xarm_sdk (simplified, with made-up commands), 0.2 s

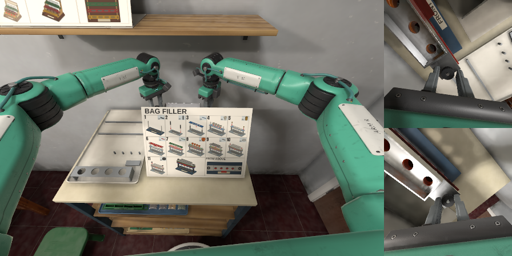R 715 -133 163, 0 0 -100, 73 -68 0, 26. L 743 115 161, 0 1 -100, -63 78 0, 34. Base. Camera 138 -7 629, 69 -6 -72, -8 -100 0
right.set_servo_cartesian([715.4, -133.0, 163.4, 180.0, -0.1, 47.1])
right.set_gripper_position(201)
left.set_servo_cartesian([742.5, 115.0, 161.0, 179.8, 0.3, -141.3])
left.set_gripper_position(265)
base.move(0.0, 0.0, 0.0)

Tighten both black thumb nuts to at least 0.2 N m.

right.set_servo_cartesian([714.6, -132.0, 163.3, 180.0, 0.0, 18.6])
right.set_gripper_position(90)
left.set_servo_cartesian([742.6, 115.9, 161.1, 179.9, 0.0, -113.7])
